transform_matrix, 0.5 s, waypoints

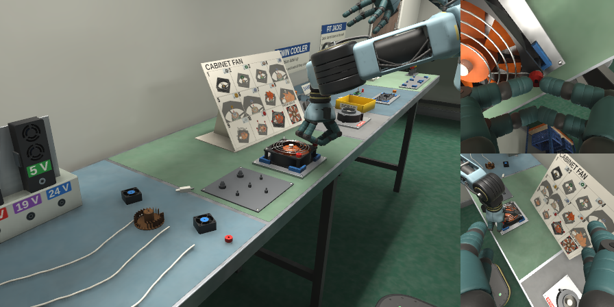R 432 -147 387, 50 63 -60, 82 -57 9, 112, tips 19 -66 131, 19 66 131, -19 66 131, -19 -66 131. L 420 122 52, -11 8 -99, -60 -80 0, 5, tips 19 10 109, 19 -12 108, -19 -5 107, -19 6 107. Base. Camera 25 1089 462, 55 -74 -39, -80 -60 0
right matrix: 0.283 0.820 0.497 0.432 0.535 -0.565 0.628 -0.147 0.796 0.087 -0.599 0.387; gripper: 0.112; thumb: 0.019 -0.066 0.131; index: 0.019 0.066 0.131; middle: -0.019 0.066 0.131; ring: -0.019 -0.066 0.131
left matrix: 0.792 -0.601 -0.106 0.420 -0.595 -0.800 0.082 0.122 -0.134 -0.002 -0.991 0.052; gripper: 0.005; thumb: 0.019 0.010 0.109; index: 0.019 -0.012 0.108; middle: -0.019 -0.005 0.107; ring: -0.019 0.006 0.107
base: 0.000 0.000 0.000

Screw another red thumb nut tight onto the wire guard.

right matrix: 0.283 0.820 0.497 0.433 0.535 -0.565 0.628 -0.147 0.796 0.088 -0.599 0.387
left matrix: -0.375 -0.926 0.052 0.442 -0.918 0.378 0.123 0.129 -0.133 -0.001 -0.991 0.052; gripper: 0.000; thumb: 0.019 0.004 0.105; index: 0.019 -0.004 0.103; middle: -0.019 0.002 0.102; ring: -0.019 0.000 0.102
